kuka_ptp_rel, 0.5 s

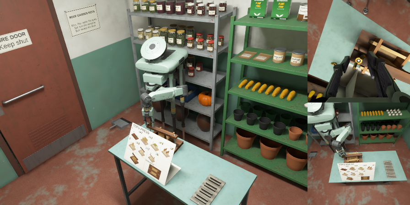R joints -84 108 72 113 66 99 130, 605 170 967, -1 0 -100, -29 96 0, 50. Torso joints 606. Base. Camera 1846 1038 2105, -71 -46 -53, -49 87 -10

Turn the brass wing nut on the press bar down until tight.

PTP_REL {A1 -1.15, A2 3.10, A3 1.76, A4 0.39, A5 -1.74, A6 -3.16, A7 -55.88}
GRIP(54.3)
